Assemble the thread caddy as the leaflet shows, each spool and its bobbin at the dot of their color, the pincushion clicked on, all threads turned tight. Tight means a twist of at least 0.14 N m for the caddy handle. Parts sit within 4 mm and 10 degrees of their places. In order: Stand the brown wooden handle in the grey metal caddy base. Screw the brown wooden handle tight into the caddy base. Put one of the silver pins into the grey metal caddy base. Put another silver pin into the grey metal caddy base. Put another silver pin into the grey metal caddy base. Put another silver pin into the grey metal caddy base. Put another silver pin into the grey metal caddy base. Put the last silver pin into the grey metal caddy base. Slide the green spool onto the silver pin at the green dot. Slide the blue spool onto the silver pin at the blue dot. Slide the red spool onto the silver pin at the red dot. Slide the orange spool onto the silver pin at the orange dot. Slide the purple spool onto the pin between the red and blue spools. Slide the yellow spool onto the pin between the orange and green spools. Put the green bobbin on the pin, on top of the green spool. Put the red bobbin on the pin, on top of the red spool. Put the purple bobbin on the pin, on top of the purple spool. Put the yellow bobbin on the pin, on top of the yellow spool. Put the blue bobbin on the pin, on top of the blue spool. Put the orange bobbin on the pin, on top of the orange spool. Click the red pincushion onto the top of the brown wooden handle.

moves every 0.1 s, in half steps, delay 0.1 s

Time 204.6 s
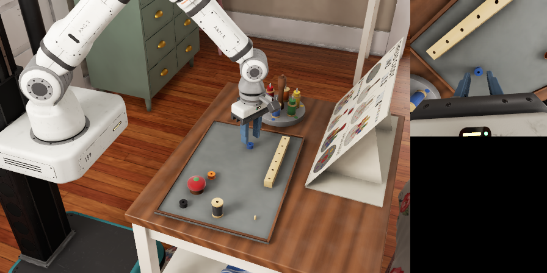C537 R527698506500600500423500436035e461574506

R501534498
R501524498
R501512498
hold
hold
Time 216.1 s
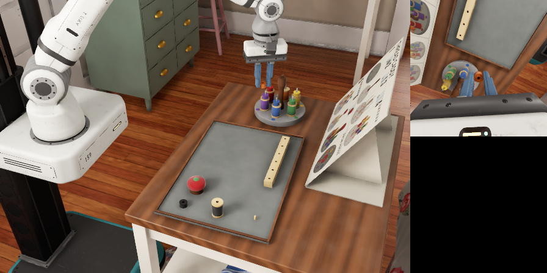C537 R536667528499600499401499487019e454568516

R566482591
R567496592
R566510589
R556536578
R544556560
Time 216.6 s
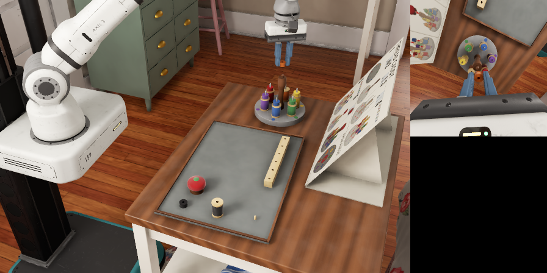C537 R555664555499600499401499487019e467583528

R526562535
R513554514
R504534502
R501516498
hold
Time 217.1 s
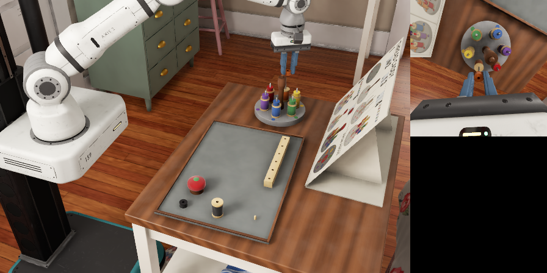C537 R559676562500600500401500487019e474595534

hold
hold
hold
R500516500
R498530504
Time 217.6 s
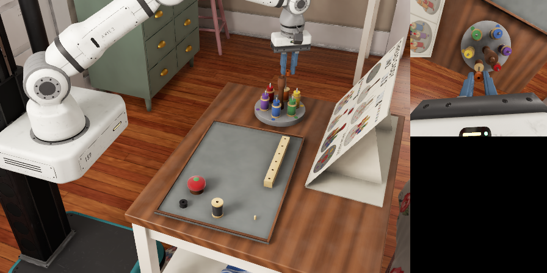C537 R559676562500600500401500487019e474595534

R498536504
R500530500
R499526497
R501526498
R501530498
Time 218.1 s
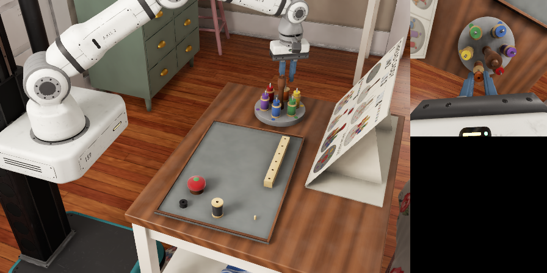C537 R559684563500600500401500487019e475597534

R501536498
R502530496
R502518496
R499508497
R499504497
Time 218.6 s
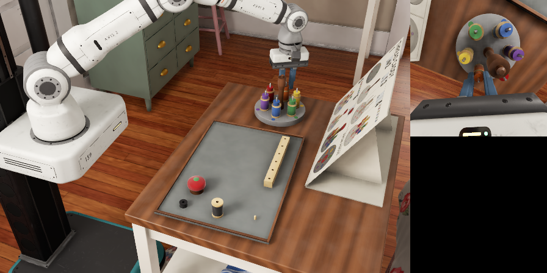C537 R559690563500600500401500487019e476600535

hold
hold
R501504498500500500510
hold
hold
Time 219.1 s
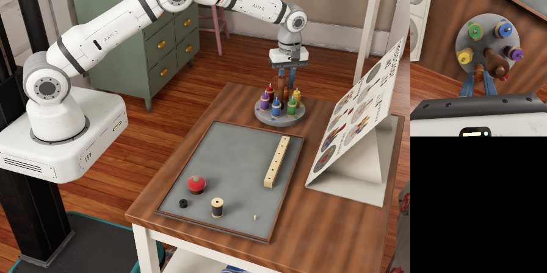C537 R559690563500600500401500487019e476600535

hold
hold
hold
hold
hold
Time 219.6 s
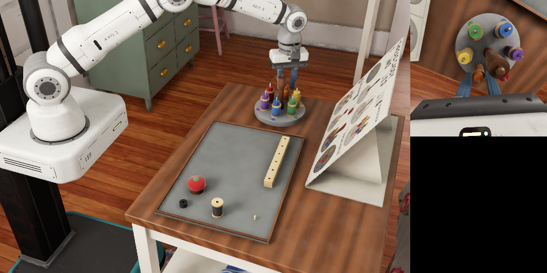C537 R559690563500600500401500487029e476600535

R501474498
R500446496500500500535
R492422483
R480416465
R464426441
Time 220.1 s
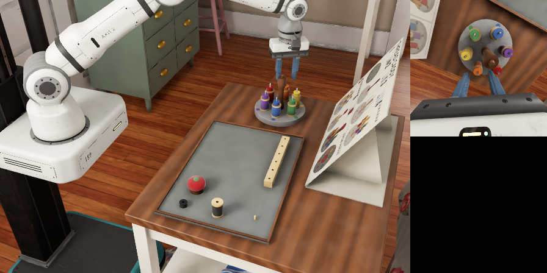C537 R558678561500600500401500487043e474595534

R449444422
R440468411
R438482406
R437496403
R435502403
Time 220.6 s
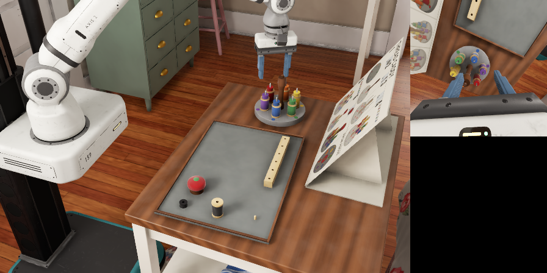C537 R544668541500600500401500487064e461576523

R435508403
R436512405
R436516405
R436518405
R437522403
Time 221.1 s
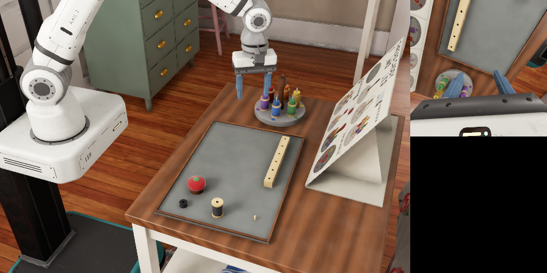C537 R527670517500600500401500487064e449564512

R439524404
R438526406
R437528408
R438532406
R440534407
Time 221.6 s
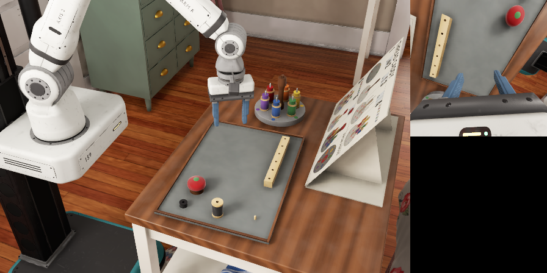C537 R511676493500600500401500487064e440559502

R440536407500500500500
R439536409
R442540412
R446542418
R458540436
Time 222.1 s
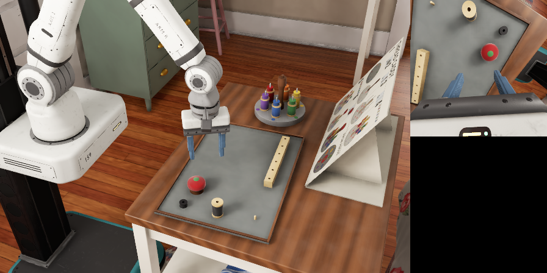C537 R495686470500600500401500487064e437558492

R471532455
R486520477
hold
hold
hold
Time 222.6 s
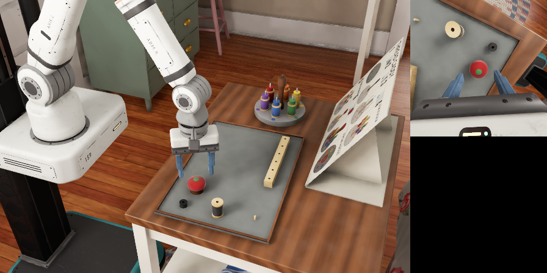C537 R489691462500600500401500487064e437560486

R502514496
R500526496
R500544496
R501554498
R501546498
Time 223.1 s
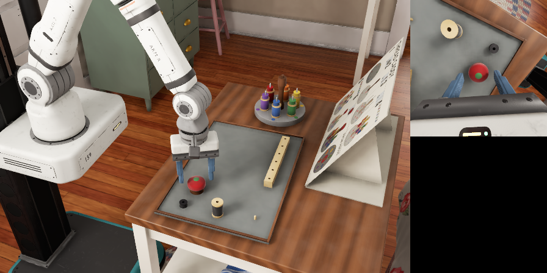C537 R489697462500600500401500487064e440562484

R501528498
hold
R501506498
hold
R501502498500500500472
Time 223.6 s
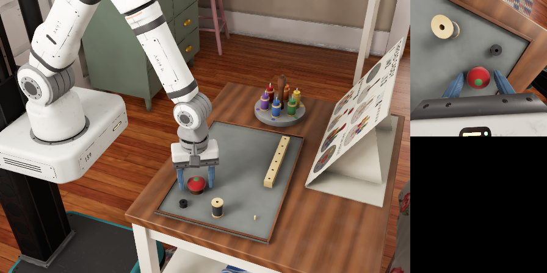C537 R489702462500600500401500487064e445565482

hold
hold
hold
hold
hold
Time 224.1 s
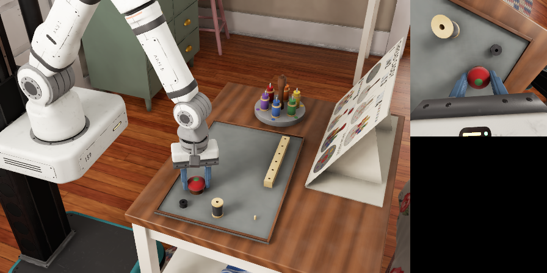C537 R489702462500600500401500487045e445565482

hold
hold
R504484500
R508468506
R521458526
